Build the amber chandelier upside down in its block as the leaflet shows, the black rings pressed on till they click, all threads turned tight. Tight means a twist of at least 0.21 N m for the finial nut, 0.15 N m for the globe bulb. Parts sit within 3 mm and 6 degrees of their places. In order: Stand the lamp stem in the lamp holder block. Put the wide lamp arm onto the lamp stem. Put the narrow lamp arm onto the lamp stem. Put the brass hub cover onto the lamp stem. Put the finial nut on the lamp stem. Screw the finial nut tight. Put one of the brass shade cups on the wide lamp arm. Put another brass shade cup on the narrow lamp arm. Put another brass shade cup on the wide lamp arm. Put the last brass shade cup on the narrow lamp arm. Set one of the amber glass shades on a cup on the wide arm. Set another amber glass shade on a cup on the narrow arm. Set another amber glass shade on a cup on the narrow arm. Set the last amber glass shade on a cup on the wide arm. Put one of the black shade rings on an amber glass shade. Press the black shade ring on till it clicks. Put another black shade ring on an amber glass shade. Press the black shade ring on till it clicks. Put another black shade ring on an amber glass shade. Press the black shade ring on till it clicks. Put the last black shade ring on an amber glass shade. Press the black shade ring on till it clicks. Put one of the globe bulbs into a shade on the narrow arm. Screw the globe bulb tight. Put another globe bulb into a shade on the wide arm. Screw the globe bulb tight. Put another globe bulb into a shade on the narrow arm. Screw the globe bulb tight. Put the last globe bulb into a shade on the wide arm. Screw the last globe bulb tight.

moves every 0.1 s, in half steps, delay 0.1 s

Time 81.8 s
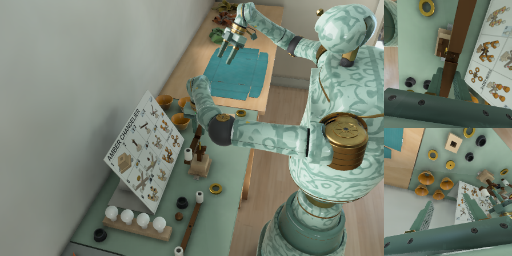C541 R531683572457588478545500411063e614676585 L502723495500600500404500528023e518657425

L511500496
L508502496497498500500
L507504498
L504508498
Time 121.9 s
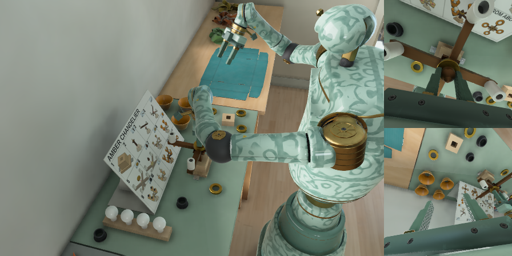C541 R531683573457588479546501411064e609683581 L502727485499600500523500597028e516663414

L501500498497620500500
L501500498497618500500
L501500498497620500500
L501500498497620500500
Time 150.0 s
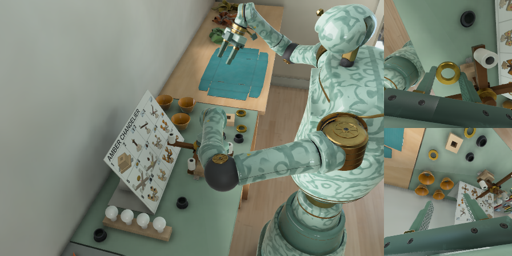C541 R531683572457588479546501411064e609683581 L512725455501600500429501570047e514656385

L455448505500486500500
L439476505500480500500
L430494507500476500500
L441512503500480500500
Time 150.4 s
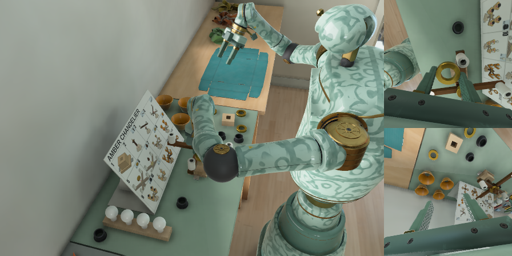C541 R531683572457588479546501411064e609683581 L501716456501600500421501561047e513649386

L460520501500488503500
L482516500500494503500
hold
L500500500
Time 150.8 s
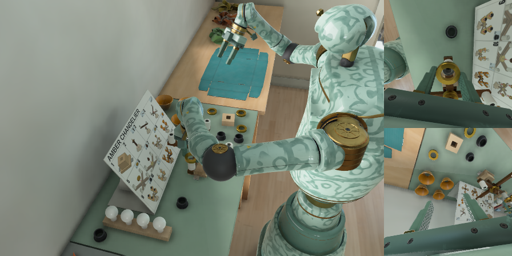C541 R531683572457588479546501411064e609683581 L494719457501600500416501554047e513651388

hold
hold
L502504501
L502508501
L500512500
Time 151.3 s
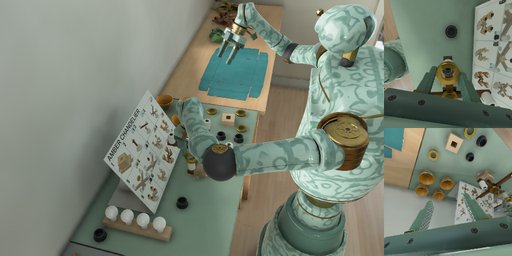C541 R531683572457588479546501411064e609683581 L494720457501600500416501554047e513651389

L500512500
L500510500
L501510498
L501510498
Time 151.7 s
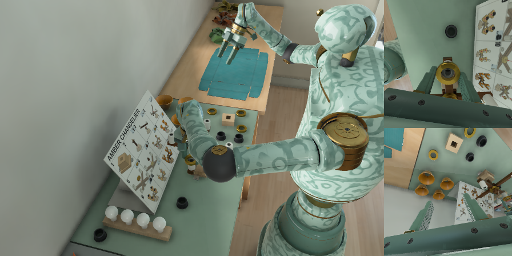C541 R531683572457588479546501411064e609683581 L494722457501600500416501554047e513653389

L501510498
L500510500
L502510501
L502510501
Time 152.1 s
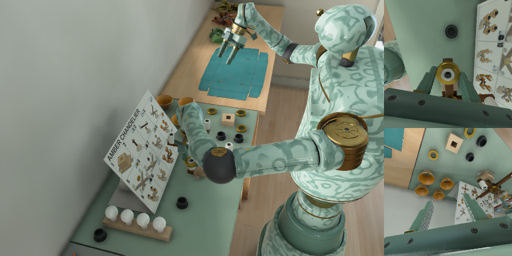C541 R531683572457588479546501411064e609683581 L494725457501600500416501554047e513655389

L501510498
L501512498
L501512498
L500510500
